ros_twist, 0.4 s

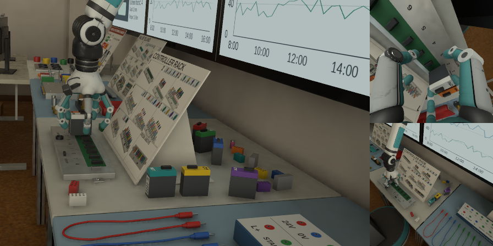R 256 23 849, 0 15 -99, -5 99 14, 93, tips 0 -53 147, 50 -16 147, 34 44 146, -33 44 147, -51 -16 147. Base. Camera 124 -1185 1160, 32 92 -24, 95 -31 9

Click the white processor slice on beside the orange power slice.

twist: {linear: {x: -0.001, y: 0.000, z: -0.012}, angular: {x: 0.00, y: 0.00, z: 0.00}}
gripper: {position: 0.078}
thumb: {thumb_x: 0.000, thumb_y: 0.000, thumb_z: 0.000}
index: {index_x: 0.000, index_y: 0.000, index_z: 0.000}
middle: {middle_x: -0.005, middle_y: -0.001, middle_z: -0.003}
ring: {ring_x: 0.002, ring_y: -0.002, ring_z: -0.003}
little: {little_x: 0.000, little_y: 0.000, little_z: 0.000}
cmd_vel: {linear: {x: 0.000, y: 0.000}, angular: {z: 0.000}}
